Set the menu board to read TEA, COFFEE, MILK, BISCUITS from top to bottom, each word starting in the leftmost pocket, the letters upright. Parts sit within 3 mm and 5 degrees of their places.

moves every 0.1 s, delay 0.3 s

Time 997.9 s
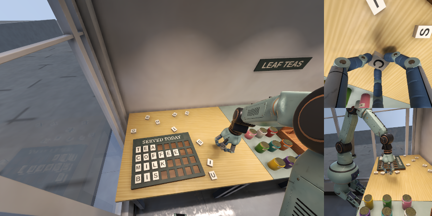C542 R584650329501600501487499599030t500478646i520511646m479512646e564526269

R441500478500499502500
R442500478501499503500
R443501477501500503500
R441501477501500503500
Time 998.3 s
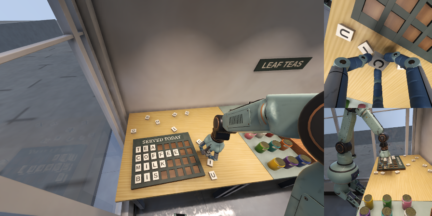C542 R562650320501600500485500599030t500478646i520511646m479512646e557522263

R442502478501499503500
R442502478501499503500
R442502479501499503500
R445503480501500503500
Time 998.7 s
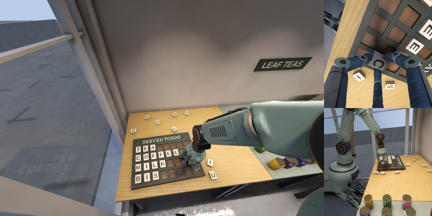C542 R533651308497600503484497599030t500478646i520511646m479512646e549518256

R452506482501500502500
R463508486501499502500
R476508491
R488506496
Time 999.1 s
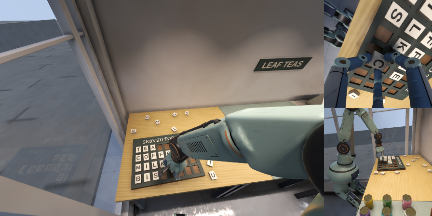C542 R510652299495600505484494599030t500478646i520511646m479512646e543518255

R495503499
hold
R500500500500500501500
Ri490495496m511496496
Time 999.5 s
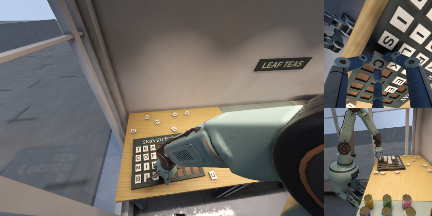C542 R503655296494600505483494598030t500478646i520511646m479512646e539519257

hold
R500503500
R500509500499499499500
R500511500
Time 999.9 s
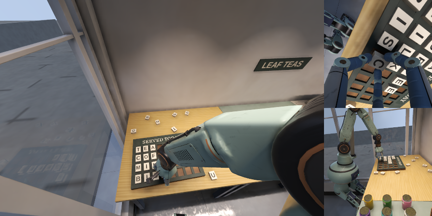C542 R503655296493600505483494598030t500478646i520511646m479512646e540519257

R500508500499499499500
R501505499
R502503499
R501503499
